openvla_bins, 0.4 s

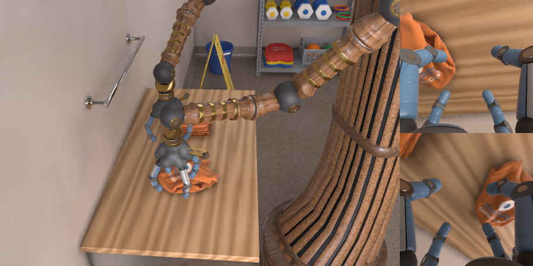R -122 16 1667, 4 85 52, 4 52 -85, 118, tips 0 -74 179, 63 0 179, 0 64 179, -63 0 179. L -84 169 1446, 1 78 62, 48 54 -69, 119, tips 0 74 179, 61 0 179, 0 -65 179, -64 0 179. Base. Camera 1080, -3 -82 -57

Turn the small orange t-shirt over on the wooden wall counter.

129 131 128 133 147 140 105 128 140 128 116 128 128 128 116 128 140 128 128 128 128 132 124 102 109 107 128 116 128 116 128 128 128 140 128 141 128 128 128 128 128
